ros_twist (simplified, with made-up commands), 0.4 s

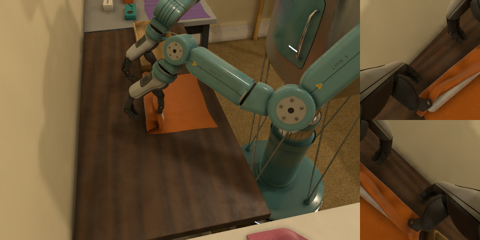R 562 -91 47, -5 0 -100, 100 -1 -5, 52, tips 15 13 124, 21 80 125, 4 80 125. L 563 81 47, -6 1 -100, -100 1 6, 52, tips 15 -13 124, 21 -81 125, 4 -80 125. Base. Camera 577 680 608, -13 -69 -71, -98 18 0

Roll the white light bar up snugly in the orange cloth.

right_twist: {linear: {x: -0.002, y: 0.000, z: -0.017}, angular: {x: 0.00, y: 0.01, z: 0.00}}
right_gripper: {position: 0.052}
right_thumb: {thumb_x: 0.000, thumb_y: 0.000, thumb_z: 0.000}
right_index: {index_x: 0.000, index_y: 0.000, index_z: 0.000}
right_middle: {middle_x: 0.000, middle_y: 0.000, middle_z: 0.000}
left_twist: {linear: {x: 0.002, y: -0.001, z: -0.016}, angular: {x: 0.00, y: 0.00, z: 0.00}}
left_gripper: {position: 0.052}
left_thumb: {thumb_x: 0.000, thumb_y: 0.000, thumb_z: 0.000}
left_index: {index_x: 0.000, index_y: 0.000, index_z: 0.000}
left_middle: {middle_x: 0.000, middle_y: 0.000, middle_z: 0.000}
cmd_vel: {linear: {x: 0.000, y: 0.000}, angular: {z: 0.000}}
